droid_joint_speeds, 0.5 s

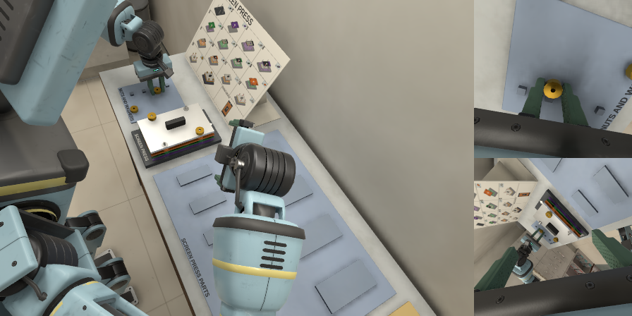R joints 132 71 -80 116 -57 69 90, 459 -225 1100, 20 66 -73, -60 -50 -62, 110. L joints 120 48 -99 105 89 -81 -38, 505 241 861, 1 0 -100, -100 9 -1, 26. Torso joints 381. Base. Camera 219 -501 1631, 39 39 -83, 81 -58 10

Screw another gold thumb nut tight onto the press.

[0.00, 0.00, 0.00, 0.00, 0.00, 0.00, 0.00, 0.00, 0.02, 0.00, 0.02, 0.00, 0.02, -0.03, 0.02, 0.82, 0.000, 0.000, 0.000, 0.000]
